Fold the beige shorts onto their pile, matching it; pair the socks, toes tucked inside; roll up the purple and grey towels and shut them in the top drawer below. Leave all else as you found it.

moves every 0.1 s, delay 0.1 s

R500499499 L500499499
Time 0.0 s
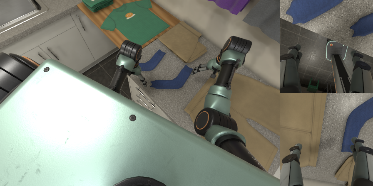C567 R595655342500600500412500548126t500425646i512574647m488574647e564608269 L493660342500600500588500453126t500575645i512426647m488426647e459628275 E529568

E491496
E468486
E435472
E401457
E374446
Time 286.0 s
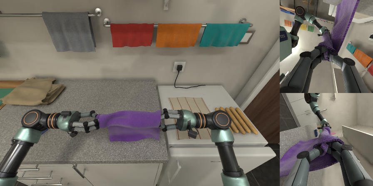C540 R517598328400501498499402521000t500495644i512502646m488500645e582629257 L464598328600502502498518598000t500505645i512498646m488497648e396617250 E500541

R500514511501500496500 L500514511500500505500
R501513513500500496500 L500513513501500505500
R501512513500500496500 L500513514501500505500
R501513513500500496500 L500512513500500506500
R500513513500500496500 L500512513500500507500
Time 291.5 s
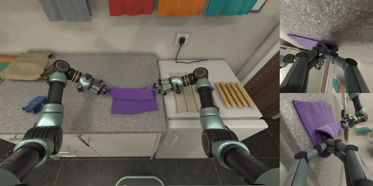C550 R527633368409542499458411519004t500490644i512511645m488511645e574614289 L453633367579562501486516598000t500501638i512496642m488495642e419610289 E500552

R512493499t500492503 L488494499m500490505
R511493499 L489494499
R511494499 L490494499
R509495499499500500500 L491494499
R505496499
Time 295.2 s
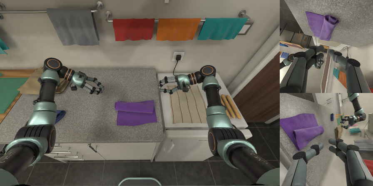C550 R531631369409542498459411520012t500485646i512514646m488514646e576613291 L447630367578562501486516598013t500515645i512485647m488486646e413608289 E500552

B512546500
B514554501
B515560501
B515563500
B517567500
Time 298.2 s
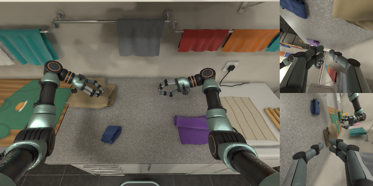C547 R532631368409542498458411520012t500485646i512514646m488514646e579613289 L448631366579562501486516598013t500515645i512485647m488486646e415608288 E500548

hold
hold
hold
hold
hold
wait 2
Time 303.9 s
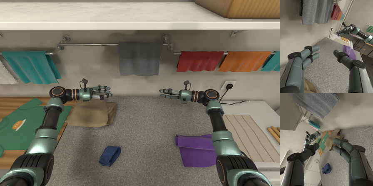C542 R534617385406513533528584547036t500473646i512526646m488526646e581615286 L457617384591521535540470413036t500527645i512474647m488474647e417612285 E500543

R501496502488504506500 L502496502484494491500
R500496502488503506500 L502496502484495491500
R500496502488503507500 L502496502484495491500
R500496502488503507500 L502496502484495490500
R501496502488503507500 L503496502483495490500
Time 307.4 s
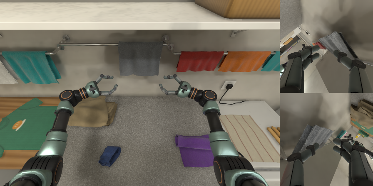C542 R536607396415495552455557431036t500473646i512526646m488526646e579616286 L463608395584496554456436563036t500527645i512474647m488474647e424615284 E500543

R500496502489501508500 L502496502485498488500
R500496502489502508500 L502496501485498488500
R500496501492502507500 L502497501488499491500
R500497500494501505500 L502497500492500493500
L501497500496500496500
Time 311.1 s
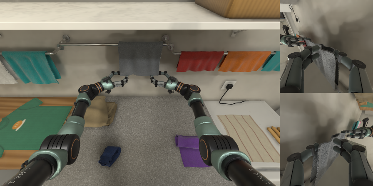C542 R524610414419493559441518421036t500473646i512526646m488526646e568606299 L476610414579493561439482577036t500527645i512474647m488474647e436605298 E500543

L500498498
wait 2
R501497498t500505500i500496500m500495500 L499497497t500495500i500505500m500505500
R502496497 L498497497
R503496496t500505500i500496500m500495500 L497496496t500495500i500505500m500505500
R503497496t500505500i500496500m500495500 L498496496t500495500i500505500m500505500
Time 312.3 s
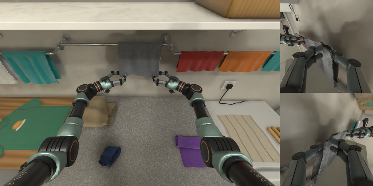C542 R526608413419493559441518421015t500484646i512517646m488515647e569607298 L475608413579493561439482577014t500516645i512485647m488485647e435606297 E500543

R502497500t500505500i500496500m500495500 L498497500t500495500i500506500m500505500
R502498501t500505500i500496500m500495500 L498497501t500495500i500506500m500505500
R502498501t500505500i500496500m500495500 Lt500495500i500506500m500505500
Rt500505500i500495500m500495500 L499499499t500495500i500506500m500505500
Rt500505500i500495500m500494500 Lt500495500i500506500m500505500
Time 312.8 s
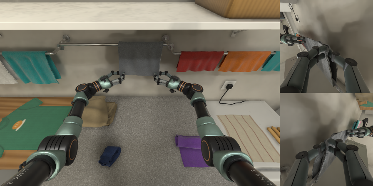C542 R527607414419493559441517421002t500491646i512511646m488509647e570606299 L474608413579493561439482577000t500509646i512493647m488491647e435605298 E500543

Rt500506499i500495500m500494499 Lt500494500i500507499m500506500
Rt500507499i500495500m500492499 L500498498t500498499m500507499
Rt500502499i500494500m500496499 Lt500492496i500509496m500507497
Ri500494499m500496498 Lt500479489i500518491m500516492
Ri500493499 Lt500469481i500525486m500524487
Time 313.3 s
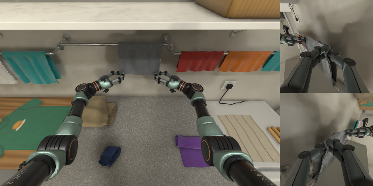C542 R527607414419493559441518421000t500492647i512506648m488507648e570606299 L473608413579493561439482577000t500508646i512496648m488495648e435605298 E500543

Rt500517492i500490495m500486494 Lt500466478i500527484m500526485
Rt500528484i500482489m500478488
Rt500534477i500476485m500472484
Ri500477486
Rt500532479
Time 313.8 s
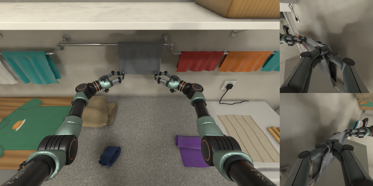C542 R527607414419493559441518421000t500495646i512503646m488505647e570606299 L474608413579493561439482577000t500506646i512497647m488496647e435605298 E500543

Rt500531479
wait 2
R500498493502498499500 L500498493502502502500
R500497487504496497500 L500497487504504503500
R501495481506495495500 L499495480505506505500
R501493478507493494500 L499492476507507506500
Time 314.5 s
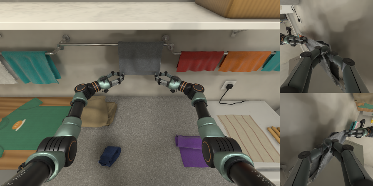C542 R527607409416494555446524420000t500495646i512503646m488505647e571608297 L474607409582494557443476579000t500506646i512497647m488496647e433607296 E500543

R502492476508492494500 L499490475508508506500
R501490476508492494500 L499489475508508506500
R501490476507492494500 L499489476507508506500
R501488477508492494500 L499488476508508506500t500469479
R501487477508492495500 L499486477508508505500
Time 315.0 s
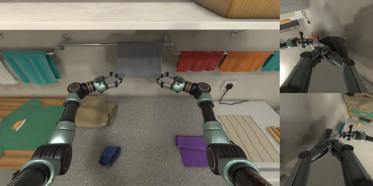C542 R528602398409497542460540417000t500495646i512503646m488505647e575611293 L473602397590497544458460582000t500506646i512497647m488496647e429611292 E500543

R501485478508492496500 L499485478508508504500
R501484479507492497500 L499484479507508503500
R501483479507492497500 L499483479507508503500
R501483480507492497500 L499482480507508503500
R501482480507492497500 L499482481507508503500
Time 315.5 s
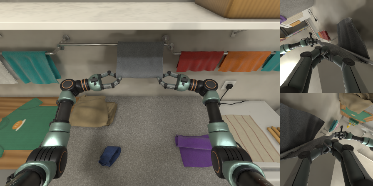C542 R528595387404498529475553419000t500495646i512503646m488505647e578611292 L473594386595498531473447580000t500506646i512497647m488496647e426611290 E500543

R501481480507492497500 L499482481507508504500
R501481481507492497500 L500481481507508504500
R501480482507493497500 L500480481507507502500
R501479482507494498500 L499479482507506501500
R501478483507494499500 L499479483507506501500
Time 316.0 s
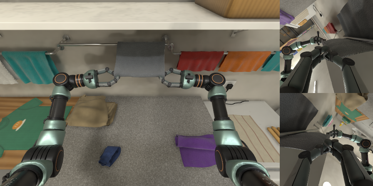C542 R529585378401500516488564424000t500495646i512503646m488505647e581610292 L473585377598500519485436576000t500506646i512497647m488496647e423610290 E500543

R501479484507494499500 L499478483508506501500
R501479484508494499500 L499478484508506501500
R501479483508494499500 L499479483508506501500
R501481482508494500500 L500481482507505500500
R501482480507495500500 L500482480507505500500
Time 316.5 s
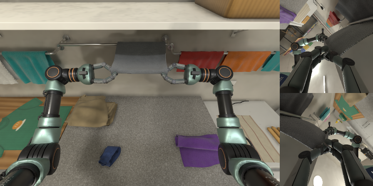C542 R529575369400500506496574432000t500495645i512503645m488505647e584608293 L473574369600500509494426568000t500506646i512497647m488496647e421608291 E500543

R500482479507496500500 L500482479507504500500
R500483478507496500500 L499483479507504500500
R500485477508496500500 L499486477507504500500
R501488476508497500500 L500488476508503500500
R500491476507498500500 L500491475508502500500
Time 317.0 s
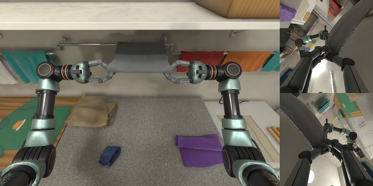C542 R529567358400500500500582443000t500496645i512503645m488505647e587609291 L473567358600500503498418558000t500506646i512497647m488496647e417609289 E500543

R500492475507499500500 L500492475507501500500
R500495479506500500500 L500495479506501500500
R501497484505500500500i500479488 L500497484504501500500
R501498492 L500498492502500500500
hold
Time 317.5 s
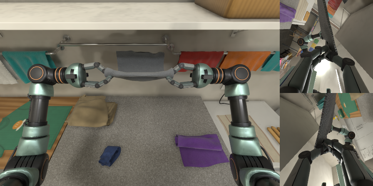C542 R530565350400500499501587450000t500496645i512503645m488505647e591612286 L473565349600500502499413550000t500506646i512497647m488496647e413611284 E500543

hold
hold
hold
hold
R500499498
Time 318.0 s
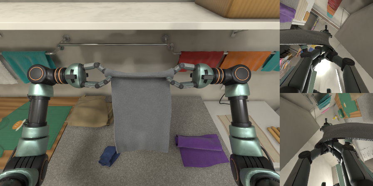C542 R529565350400500499501587450000t500496645i512503645m488505647e591612286 L473565349600500502499414550000t500506646i512497647m488496647e413611284 E500543

hold
hold
hold
hold
hold
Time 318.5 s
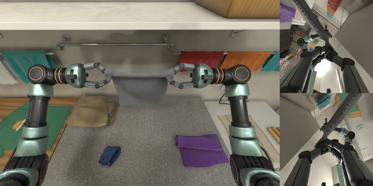C542 R529565350400500499501587450000t500496645i512503645m488505647e591612286 L473565349600500502499414550000t500506646i512497647m488496647e413611284 E500543

hold
hold
hold
hold
hold
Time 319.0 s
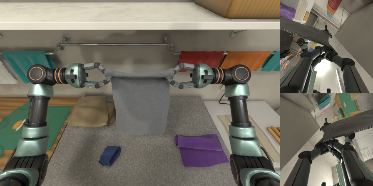C542 R529565350400500499501587450000t500496645i512503645m488505647e591612286 L473565349600500502499414550000t500506646i512497647m488496647e413611284 E500543

hold
hold
hold
hold
hold
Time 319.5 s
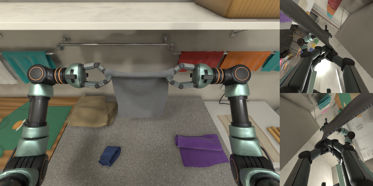C542 R529565350400500499501587450000t500496645i512503645m488505647e591612286 L473565349600500502499414550000t500506646i512497647m488496647e413611284 E500543

hold
hold
hold
hold
hold
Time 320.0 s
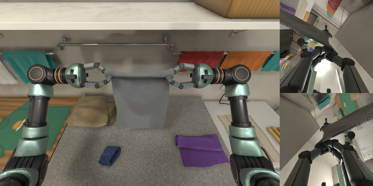C542 R529565350400500499501587450000t500496645i512503645m488505647e591612286 L473565349600500502499414550000t500506646i512497647m488496647e413611284 E500543

hold
hold
hold
hold
hold
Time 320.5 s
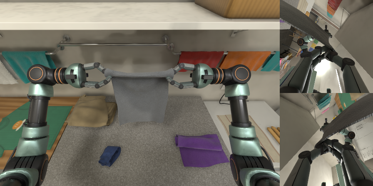C542 R529565350400500499501587450000t500496645i512503645m488505647e591612286 L473565349600500502499414550000t500506646i512497647m488496647e413611284 E500543

hold
hold
hold
hold
hold
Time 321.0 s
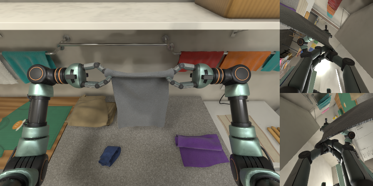C542 R529565350400500499501587450000t500496645i512503645m488505647e591612286 L473565349600500502499414550000t500506646i512497647m488496647e413611284 E500543

hold
hold
hold
hold
hold
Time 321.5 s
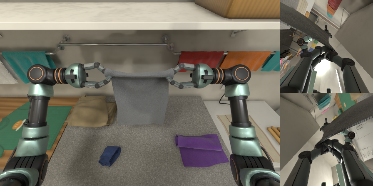C542 R529565350400500499501587450000t500496645i512503645m488505647e591612286 L473565349600500502499414550000t500506646i512497647m488496647e413611284 E500543

hold
hold
hold
hold
hold
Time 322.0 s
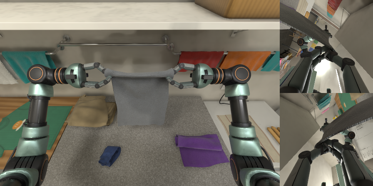C542 R529565350400500499501587450000t500496645i512503645m488505647e591612286 L473565349600500502499414550000t500506646i512497647m488496647e413611284 E500543

hold
hold
hold
hold
hold
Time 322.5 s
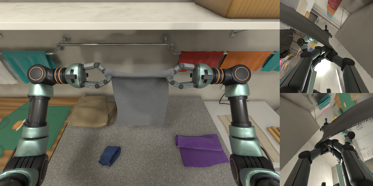C542 R529565350400500499501587450000t500496645i512503645m488505647e591612286 L473565349600500502499414550000t500506646i512497647m488496647e413611284 E500543

hold
hold
hold
hold
hold
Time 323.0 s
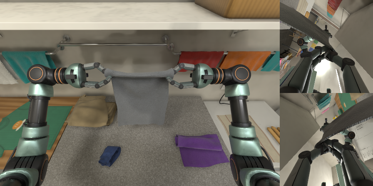C542 R529565350400500499501587450000t500496645i512503645m488505647e591612286 L473565349600500502499414550000t500506646i512497647m488496647e413611284 E500543

hold
hold
hold
hold
hold
hold
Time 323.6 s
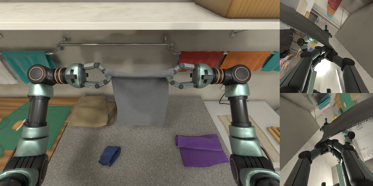C542 R529565350400500499501587450000t500496645i512503645m488505647e591612286 L473565349600500502499414550000t500506646i512497647m488496647e413611284 E500543

hold
hold
B500498500
B500489500
B500474500
B500461500
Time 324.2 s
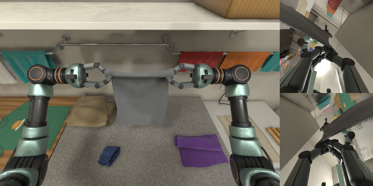C542 R530565350400501499501587450000t500496645i512503645m488505647e594612286 L474565349600499502499414550000t500506646i512497647m488496647e417611284 E500543

B500458499
B500464499
B500481499
L489501499
hold
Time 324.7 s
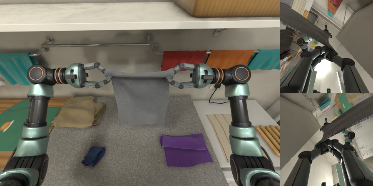C542 R528566350400499499500587450000t500496645i512503645m488505647e586612286 L472564349600501502500414550000t500506646i512497647m488496647e408611283 E500543

hold
hold
hold
hold
hold
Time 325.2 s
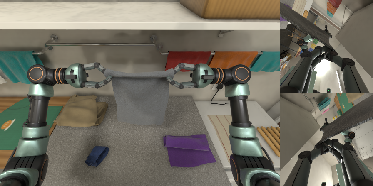C542 R530565350400500499501587450000t500496645i512503645m488505647e591612286 L473565349600500502500414550000t500506646i512497647m488496647e413611284 E500543

hold
hold
hold
hold
hold
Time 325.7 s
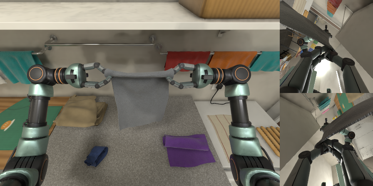C542 R529565350400500499501587450000t500496645i512503645m488505647e592612286 L473565349600500502499414550000t500506646i512497647m488496647e414611284 E500543

hold
hold
hold
hold
hold
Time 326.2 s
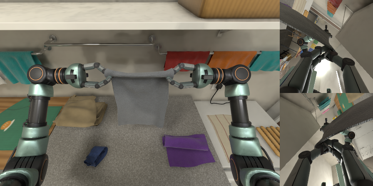C542 R529565350400500499501587450000t500496645i512503645m488505647e591612286 L473565349600500502499414550000t500506646i512497647m488496647e413611284 E500543

R501500498508500500500 L500501498508499500500
R502501498516501500500 L500502497516499500500
R501502498520502500500 L500503497520498500500
R501502497520502500500 L499502497520498500500
R500502497520502499500 L499502497520498500500
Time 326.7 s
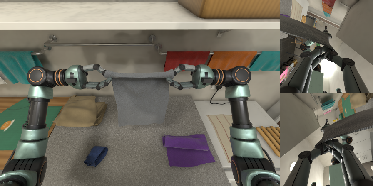C542 R530566350400500501500596473000t500496645i512503646m488505647e592612284 L473566349600500504499404527000t500505646i512497647m488496647e412612282 E500543

R500502498520502499500 L499501498520498501500
R500502498519502499500 L499502498520498501500
R501501498519501499500 L499502498519498501500
R501501497520501499500 L500502497519498501500
R501501497520502499500 L500501497519498501500
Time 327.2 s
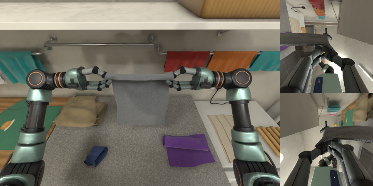C542 R530567349400501504501600508000t500496645i512503646m488505647e593613282 L473568349600500507500400492000t500505646i512498647m488496647e411614279 E500543

R501502497520502499500 L500501498520498501500
R501502498519502499500 L499501498520498501500
R500502498519502499500 L499502498520498502500
R500501498520502499500 L499502497519498502500
R501502497520501498500 L499502497519498502500
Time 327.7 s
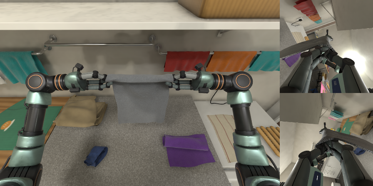C542 R530569349400500508504590543000t500496645i512503646m488504647e594615280 L473569348599500511504410458000t500505646i512498647m488496647e410614277 E500543

R501502497519501498500 L499502498519498502500
R501502498519502498500 L500502498520498502500
R501501498520502498500 L500501497519499502500
R501501497520502498500 L500501497519499502500
R500502497519502498500 L499501498519498502500
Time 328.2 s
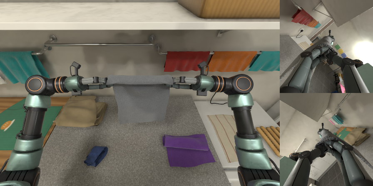C542 R530570348401501511508570571000t500496645i512503646m488504647e596615277 L473570348599500513509430429000t500505645i512498647m488496647e409615275 E500543

R500502498519502498500 L499502498519498502500
R501502498520501497500 L499502497520498503500
R501502497519501497500 L499502497519498503500
R501502497519502497500 L500501498519498503500
R501501498519502498500 L500501498519498503500
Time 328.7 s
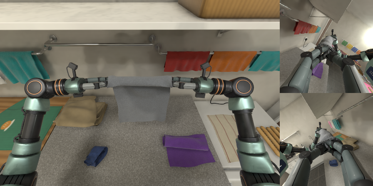C542 R530572348401501514513541590000t500496645i512502645m488504647e597616275 L473572347599500517515459410000t500505645i512498647m488496647e408616272 E500543

R501501498519502497500 L499502498519498503500
R500502498519502497500 L499503498520498503500
R500502497520502497500 L499502498520498503500
R501501497520501497500 L499501497520498503500
R501501497519501496500 L499501497519498504500
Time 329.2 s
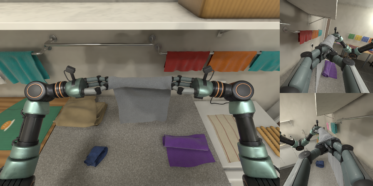C542 R530573348401500517517507598000t500496645i512502645m488504647e598617272 L473573347598500520520493402000t500505645i512498647m488496647e407617269 E500543

R501502498519502496500 L500502497519498504500
R501502498518502496500 L500502498518498503500
R501501498512501498500 L499500498512499502500
L499499498
R500499499501500500500
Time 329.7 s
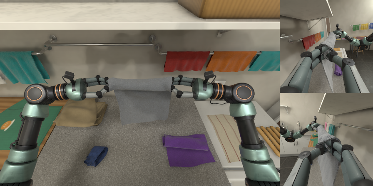C542 R530574348402500519519483597000t500496645i512502645m488504647e598618271 L473574347597500522522518404000t500505645i512498647m488496647e406617268 E500543

hold
hold
hold
hold
R501499498
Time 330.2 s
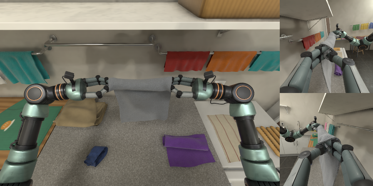C542 R530574348402500519519483597000t500496645i512502645m488504647e598618271 L473574347598500522522517404000t500505645i512498647m488496647e406617267 E500543

hold
hold
hold
hold
hold
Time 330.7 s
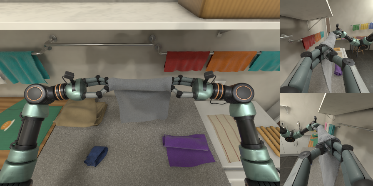C542 R530574348402500519519483597000t500496645i512502645m488504647e598618271 L473574347598500522522517404000t500505645i512498647m488496647e406617267 E500543

hold
hold
hold
hold
hold
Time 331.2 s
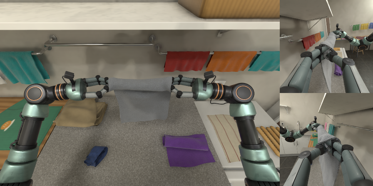C542 R530574348402500519519483597000t500496645i512502645m488504647e598618271 L473574347598500522522517404000t500505645i512498647m488496647e406617267 E500543

hold
hold
hold
hold
hold
R499498495492500501500 L498498495492501499500
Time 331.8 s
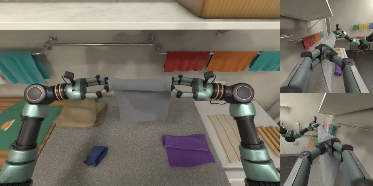C542 R530574348402500519519483597000t500496645i512502645m488504647e598618271 L473574347598500522522517404000t500505645i512498647m488496647e406617267 E500543

R497498491485499503500 L496498491485502497500
R498498489482498504500 L496498489482502496500
R499497489481498504500 L497498489481501496500
R500497489481498503500 L499497490481501496500
R501498490480498503500 L500497490481502496500
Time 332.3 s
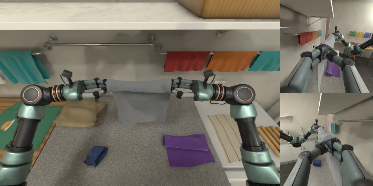C542 R529573344401500517517511598000t500497645i512502645m488504647e600618269 L472573343598500520520489403000t500505645i512498647m488496647e402616265 E500543

R501498490480498503500 L500498489480502496500
R501498490481499503500 L499498489480502497500
R500498489481499503500 L499498489481502497500
R500498489481498503500 L499497490481502497500
R501497489480498503500 L499497490481502497500
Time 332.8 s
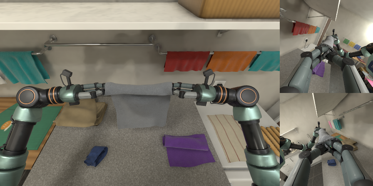C542 R529573339401501514513545588000t500497645i512502645m488504647e602617267 L472573338599500517515455412000t500505645i512498647m488497647e399615262 E500543

R501497490481498503500 L499497490481502497500
R500498490481499503500 L499498489481502497500
R500498490481499503500 L499498489481502497500
R500497489481498502500 L499498489481502497500
R501497489481498502500 L499498490481502498500
